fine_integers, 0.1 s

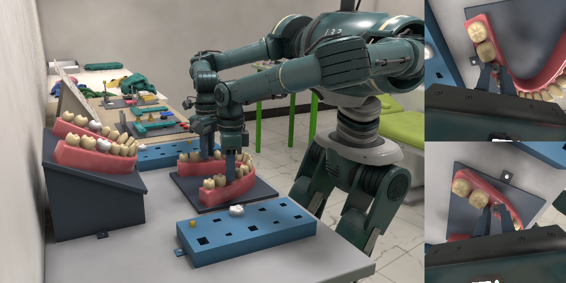R 427 -76 72, 1 0 -100, -82 -58 -1, 19. L 426 82 72, 0 0 -100, -36 -93 0, 18. Base. Camera 799 886 469, -35 -88 -33, -92 38 -2
42676,-7638,7249,-27834,14428,-153,1935,42644,8219,7157,-30877,5686,-38,1831,0,0,0

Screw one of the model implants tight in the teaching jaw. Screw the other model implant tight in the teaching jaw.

42632,-7732,7249,-30243,8189,-128,3435,42645,8217,7157,-31375,-995,-30,3331,2,-2,-1
